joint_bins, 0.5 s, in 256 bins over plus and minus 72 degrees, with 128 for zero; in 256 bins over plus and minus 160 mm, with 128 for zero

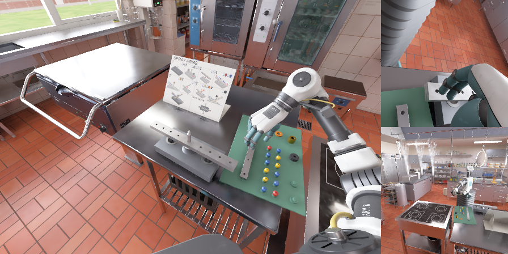R joints 22 62 87 -80 111 94, 348 -367 201, 1 -1 -100, -13 99 -1, 52, tips 15 13 124, 24 80 125, 6 80 125, -10 40 66, -21 39 60. Torso joints 435. Base. Head -17 44. Camera 71 -31 622, 69 -21 -69, -29 -96 0

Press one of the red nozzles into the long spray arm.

126 131 121 128 123 126 83 128 138 128 128 118 128 128 118 128 128 128 128 128 128 128 128 128 128 128 128 128
